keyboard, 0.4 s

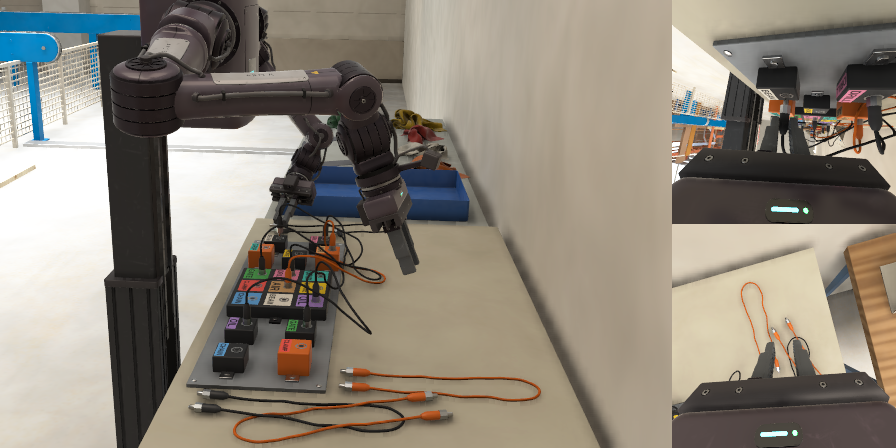R 121 419 1120, 36 93 -8, -23 0 -97, 25. L -126 590 1874, -27 54 -80, 95 2 -31, 14. Base. Camera 670, 1 31 95, 100 -2 0

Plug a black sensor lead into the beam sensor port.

L> f8 k1 j1 x13
